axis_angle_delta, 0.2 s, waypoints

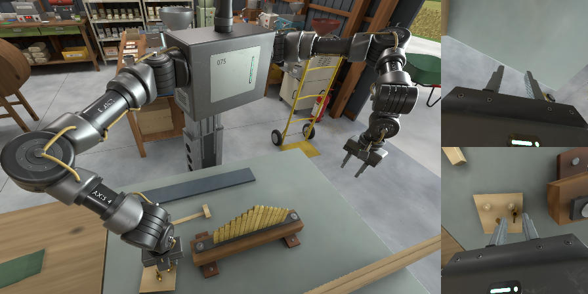R 412 -450 54, 0 0 -100, 34 94 0, 32. L 561 240 222, 0 -1 -100, -100 0 0, 44. Base. Camera 680 -451 769, -60 43 -67, 57 82 3

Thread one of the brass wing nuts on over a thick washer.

right position: 0.0 0.0 -0.2; rotation: 0.22 0.81 0.55 0.3
left position: 0.0 0.0 0.0
base: 0.0 0.0 0.0
